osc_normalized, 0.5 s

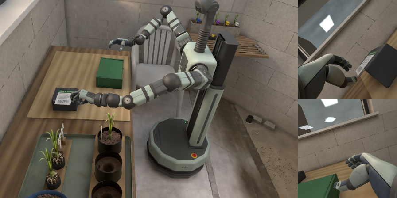R 577 -176 134, 51 81 -30, 86 -46 20, 60, tips 12 3 104, 17 76 105, 3 76 105, -10 76 102. L 746 387 115, 69 -16 -71, -69 16 -70, 25, tips 13 -20 105, 20 -58 105, 6 -58 105, -8 -34 56. Base. Camera 555 1327 903, -14 -77 -62, -99 7 13

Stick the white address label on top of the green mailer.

[0.000, 0.000, 0.000, 0.000, 0.000, 0.000, -0.49, 0.000, 0.000, 0.000, 0.000, 0.000, 0.000, 0.000, 0.000, 0.000, 0.000, 0.000, 0.000, 0.252, -0.062, -0.159, 0.001, 0.002, -0.017, 0.37, 0.000, 0.000, 0.000, 0.000, 0.000, 0.000, 0.000, 0.000, 0.000, 0.000, 0.000, 0.000, 0.000, 0.000, 0.000]
